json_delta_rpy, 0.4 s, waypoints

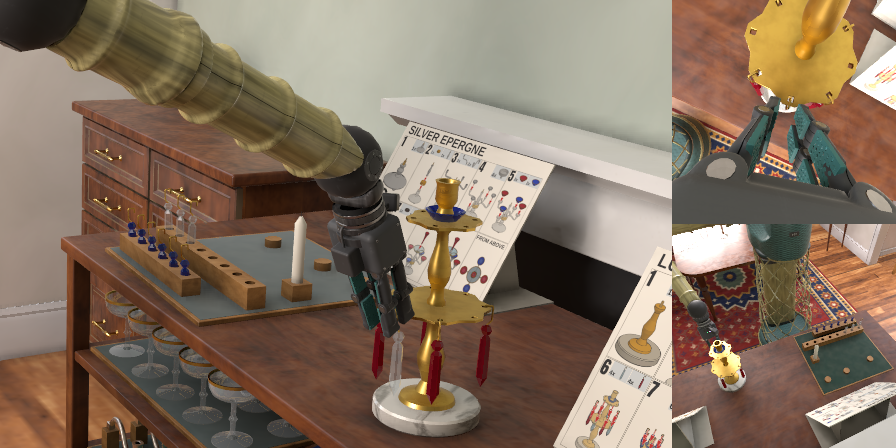R 647 -583 172, 40 11 -91, 27 -96 0, 22. Base. Camera -111 -1728 657, 49 83 -26, 87 -49 7

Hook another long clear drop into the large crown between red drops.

{"arm": {"position": {"x": -15.5, "y": 3.0, "z": 10.0}, "rotation": {"roll": -0.2, "pitch": -0.1, "yaw": -0.3}}}
